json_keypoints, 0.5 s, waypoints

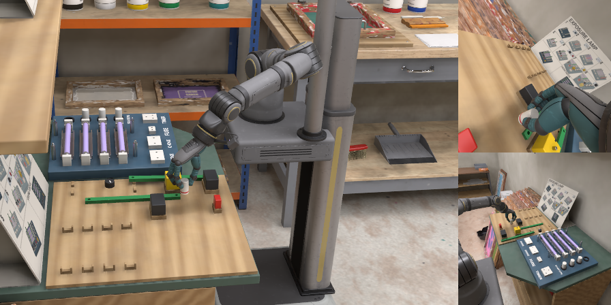R 361 462 78, 1 0 -100, 96 27 0, 14, tips 13 25 104, 18 51 105, 4 53 105. Base. Camera 573 1986 969, -18 -87 -46, -98 18 5
{"arm": {"points": [360.7, 462.0, 198.2, 344.8, 457.3, 78.2, 377.9, 466.5, 78.3], "thumb": [13.0, 25.3, 103.9], "index": [18.2, 51.3, 104.7], "middle": [3.7, 53.2, 104.7]}, "base": [0.0, 0.0, 0.000]}

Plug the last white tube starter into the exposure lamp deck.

{"arm": {"points": [437.2, 334.1, 235.9, 427.9, 329.8, 116.0, 446.0, 338.2, 115.9], "thumb": [13.9, 35.9, 101.0], "index": [17.7, 44.3, 102.1], "middle": [3.6, 48.8, 103.0]}, "base": [0.0, -0.8, 0.000]}
